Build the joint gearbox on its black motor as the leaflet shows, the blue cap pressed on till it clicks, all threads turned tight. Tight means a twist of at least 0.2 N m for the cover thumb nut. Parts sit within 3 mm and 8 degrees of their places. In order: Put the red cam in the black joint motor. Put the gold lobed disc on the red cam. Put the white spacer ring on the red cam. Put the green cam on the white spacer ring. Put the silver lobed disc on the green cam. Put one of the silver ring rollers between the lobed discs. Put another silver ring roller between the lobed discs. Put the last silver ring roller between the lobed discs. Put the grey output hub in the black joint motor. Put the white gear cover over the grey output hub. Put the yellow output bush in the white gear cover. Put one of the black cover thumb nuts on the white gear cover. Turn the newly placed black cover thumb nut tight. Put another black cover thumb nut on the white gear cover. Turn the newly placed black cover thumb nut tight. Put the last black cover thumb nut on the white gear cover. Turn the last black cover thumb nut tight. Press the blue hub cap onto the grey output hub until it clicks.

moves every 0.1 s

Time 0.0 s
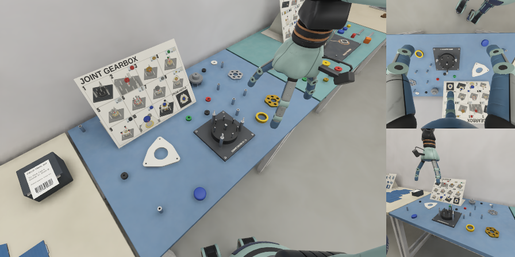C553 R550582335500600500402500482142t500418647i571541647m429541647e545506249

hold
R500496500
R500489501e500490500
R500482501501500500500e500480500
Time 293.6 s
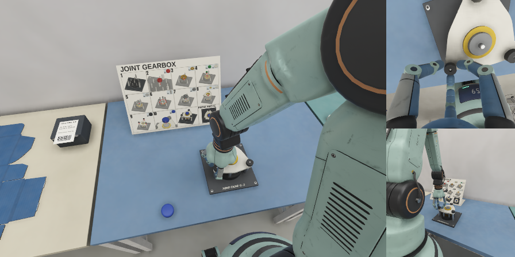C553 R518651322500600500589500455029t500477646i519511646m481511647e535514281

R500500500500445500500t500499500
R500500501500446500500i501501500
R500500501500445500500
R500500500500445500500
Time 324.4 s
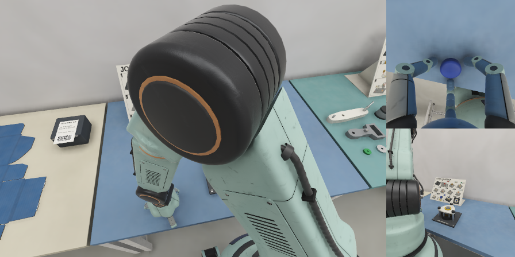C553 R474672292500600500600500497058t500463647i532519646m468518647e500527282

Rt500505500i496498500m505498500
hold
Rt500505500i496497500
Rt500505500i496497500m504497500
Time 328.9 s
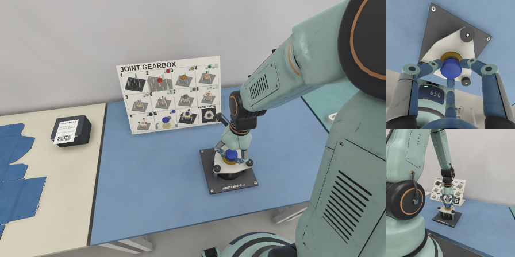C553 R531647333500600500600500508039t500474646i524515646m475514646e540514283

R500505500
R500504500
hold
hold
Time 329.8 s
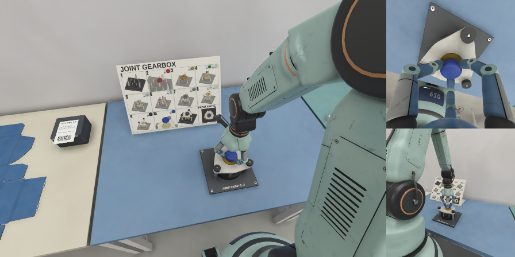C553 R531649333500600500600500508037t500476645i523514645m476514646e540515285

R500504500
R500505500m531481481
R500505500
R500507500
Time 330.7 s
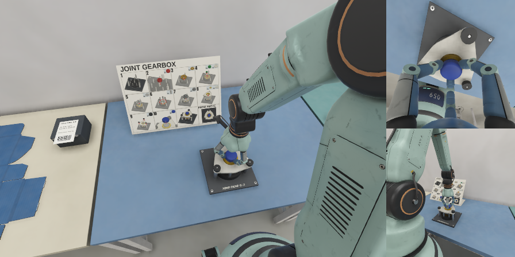C553 R531650333500600500600500508036t500476645i523513645m476513645e540515286

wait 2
R501499500
R501498500
R500498500
hold
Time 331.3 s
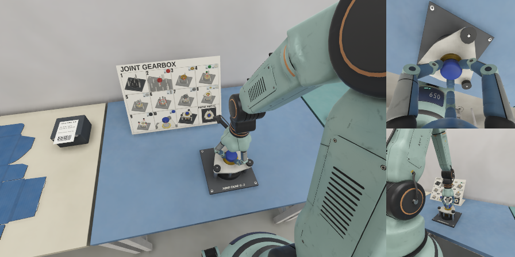C553 R531649333500600500600500508036t500476645i523513645m476513645e540515285

hold
Rt500519492i477487488m525486487
Rt500506498i492495497m509495497
Rt500499500i501500500m499500500
Rt500497500i502501500m497501500
Rt500497500i502502500m497501500
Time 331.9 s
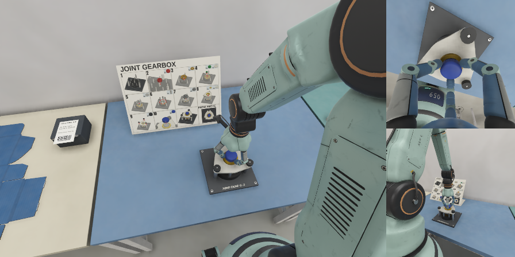C553 R531649333500600500600500508042t500472646i525515646m474515646e540515285

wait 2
Rt500498500
Rt500497500i502500500m500501500
Rm499501500
Ri502501501
Rt500499501
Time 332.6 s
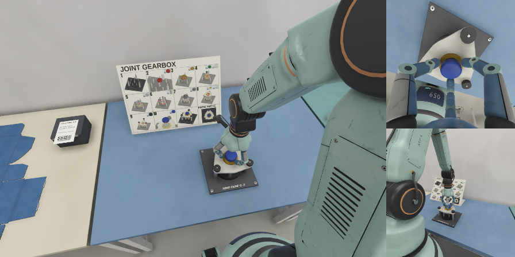C553 R531649333500600500600500508049t500468646i528516646m472516646e540515285

hold
R500498500t500499500
R500488500
R500475499t500494500i505503500m495503501
R501463496t500490500i509505500m491505500
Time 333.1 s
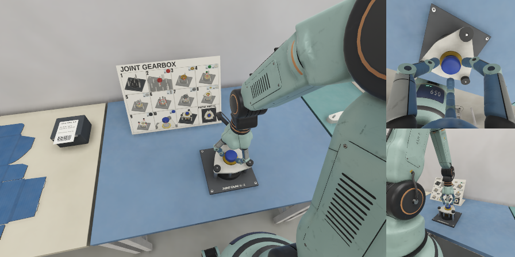C553 R531644333500600500600500508051t500466646i529517647m471516646e541513280

R502456492
R503455487m495503500
R503457483
R503467484
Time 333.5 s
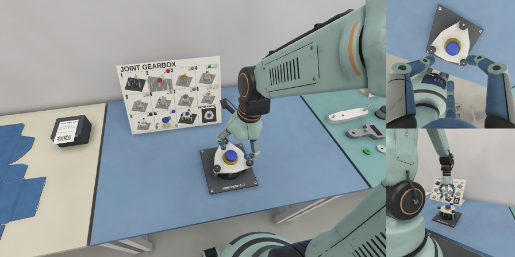C553 R532624328500600501600500508069t500457646i537521647m463521646e544507261

R502477488
R501489494
hold
R500500500499500501500
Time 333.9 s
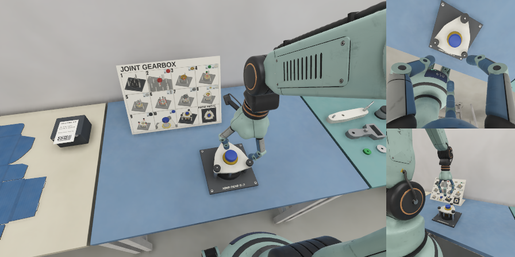C553 R533618324500600500600500508069t500457646i537522647m463521647e546506254

hold
R500500500500500500500
hold
hold
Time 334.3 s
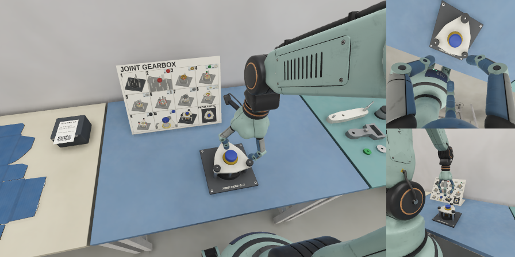C553 R533618324500600500600500508069t500457646i537522647m463521647e546506254

hold
hold
hold
hold
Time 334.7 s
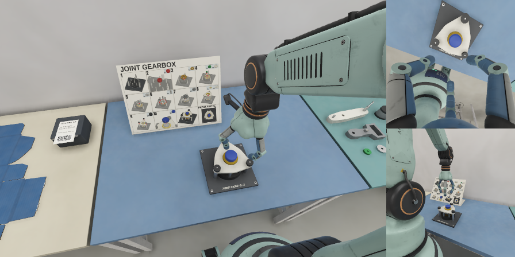C553 R533618324500600500600500508069t500457646i537522647m463521647e546506254

hold
hold
hold
hold
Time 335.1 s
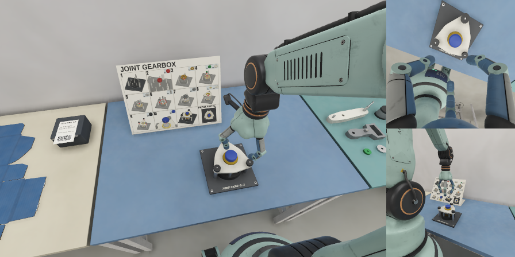C553 R533618324500600500600500508069t500457646i537522647m463521647e546506254

done
